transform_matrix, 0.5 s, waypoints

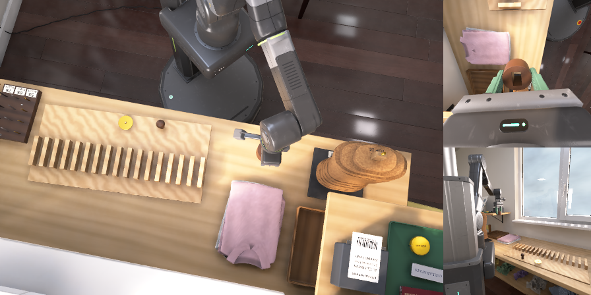R 527 -192 382, -1 0 -100, -74 67 0, 55. Base. Camera 623 -439 1478, -16 14 -98, 62 78 1
matrix: -0.671 -0.741 -0.005 0.527 -0.741 0.671 -0.001 -0.192 0.004 0.003 -1.000 0.382; gripper: 0.055
base: 0.000 0.000 0.000

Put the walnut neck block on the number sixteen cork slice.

matrix: -0.735 -0.678 -0.006 0.652 -0.678 0.735 0.002 -0.060 0.003 0.006 -1.000 0.461; gripper: 0.045
